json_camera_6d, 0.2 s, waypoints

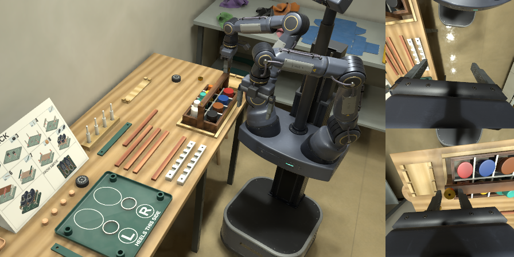R 173 -301 1991, -5 77 63, -42 56 -72, 40. L 223 -70 1462, -5 78 63, 81 40 -43, 110. Base. Camera 1175, 5 -78 -63
{"right": {"position": [0.173, -0.301, 1.991], "rotation": [0.907, 0.298, -0.296, -0.417, 0.560, -0.716], "gripper": 0.040}, "left": {"position": [0.223, -0.070, 1.462], "rotation": [0.583, -0.490, 0.648, 0.811, 0.397, -0.429], "gripper": 0.110}, "base": [0.000, 0.000, 0.000]}

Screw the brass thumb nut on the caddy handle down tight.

{"right": {"position": [0.173, -0.301, 1.992], "rotation": [0.997, -0.004, 0.083, 0.066, 0.635, -0.770], "gripper": 0.040}, "left": {"position": [0.223, -0.070, 1.462], "rotation": [0.583, -0.489, 0.649, 0.811, 0.398, -0.429], "gripper": 0.110}, "base": [0.000, 0.000, 0.000]}
